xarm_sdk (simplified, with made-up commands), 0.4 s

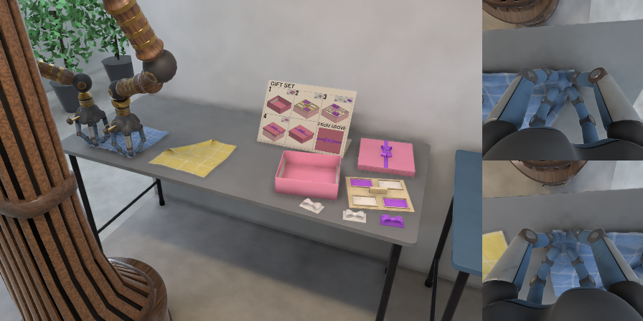R 436 62 19, 0 0 -100, 74 67 0, 28, tips 0 -23 179, 25 0 179, 0 25 179, -24 0 179. L 445 276 18, -1 0 -100, -67 74 1, 30, tips 0 24 178, 26 0 179, 0 -26 178, -24 0 178. Base. Camera -678 -1068 858, 76 39 -52, 45 -89 -3
right.set_servo_cartesian([435.8, 61.8, 18.6, -179.9, -0.2, 132.3])
right.set_gripper_position(123)
right.move_thumb(0.0, -23.1, 178.8)
right.move_index(25.0, 0.2, 178.9)
right.move_middle(-0.1, 24.7, 178.9)
right.move_ring(-23.9, -0.4, 178.7)
left.set_servo_cartesian([444.6, 276.4, 18.1, 179.6, -0.2, -137.9])
left.set_gripper_position(131)
left.move_thumb(0.0, 23.9, 178.5)
left.move_index(25.6, 0.4, 179.0)
left.move_middle(0.0, -25.9, 178.4)
left.move_ring(-24.4, 0.5, 178.4)
base.move(0.0, 0.0, 0.0)

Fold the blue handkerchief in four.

right.set_servo_cartesian([436.1, 63.5, 15.9, -179.8, -0.1, 132.3])
right.set_gripper_position(61)
right.move_thumb(0.0, -15.0, 178.8)
right.move_index(17.4, 0.4, 178.9)
right.move_middle(0.1, 17.2, 179.0)
right.move_ring(-16.0, -0.4, 178.7)
left.set_servo_cartesian([444.4, 274.3, 14.7, 179.6, -0.1, -137.8])
left.set_gripper_position(74)
left.move_thumb(0.0, 15.8, 179.0)
left.move_index(17.3, -0.5, 179.4)
left.move_middle(0.1, -18.6, 178.9)
left.move_ring(-16.7, -0.5, 178.9)
